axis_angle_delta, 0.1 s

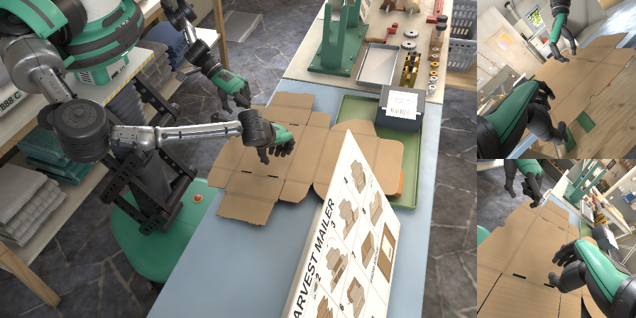R 528 -81 57, -1 0 -100, 12 99 0, 21, tips 16 32 122, 21 68 124, 4 69 125, -13 71 122, -27 73 109. L 375 74 42, 29 -10 -95, -92 26 -30, 35, tips 16 -13 112, 15 -81 115, 6 -44 74, -10 -40 66, -21 -39 60. Base. Camera 778 -721 784, -32 61 -73, 92 39 -9

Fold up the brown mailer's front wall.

right position: 1.3 3.1 -2.8; rotation: 0.04 -0.17 0.98 3.3; gripper: 1.9; thumb: 0.0 -0.2 0.0; index: 0.0 0.0 0.0; middle: 0.0 0.0 0.0; ring: 0.0 0.0 0.0; little: 0.0 0.0 0.0
left position: -0.6 -2.1 -2.4; rotation: -0.10 -0.72 0.69 2.1; gripper: 2.9; thumb: -0.1 -0.5 -0.3; index: 0.1 0.5 -0.3; middle: 0.0 0.0 0.0; ring: 0.0 0.0 -0.1; little: 0.0 0.0 0.0
base: 0.0 0.0 0.0
